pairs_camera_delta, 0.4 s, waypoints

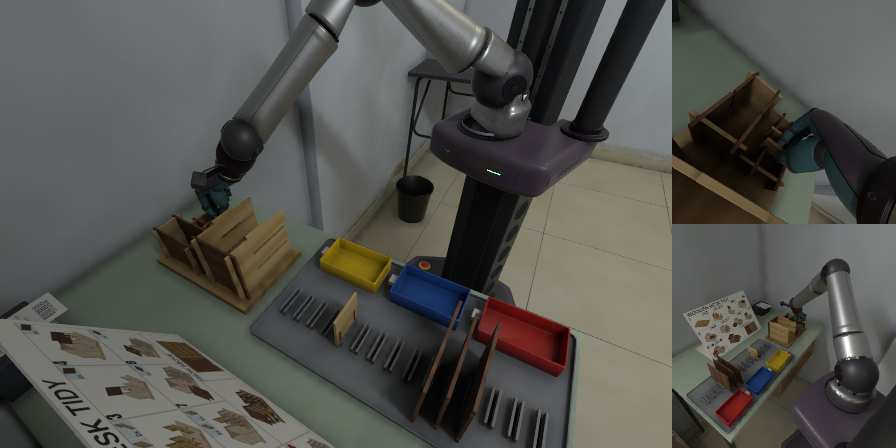R -270 -14 775, 6 78 62, -89 -24 39, 0, tips 15 40 125, 21 55 125, 3 54 124, -10 40 66, -21 39 59. Base. Camera 558, -5 -75 -66

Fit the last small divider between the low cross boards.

position x=+3 y=+1 z=+1 grip=-1 thumb thumb_x=+1 thumb_y=+12 thumb_z=-4 index index_x=+0 index_y=-6 index_z=-2 middle middle_x=+1 middle_y=-5 middle_z=-2 ring ring_x=+0 ring_y=+0 ring_z=+0 little little_x=+0 little_y=+0 little_z=+0 | base forward=+0 left=+0 turn_left=+0.0
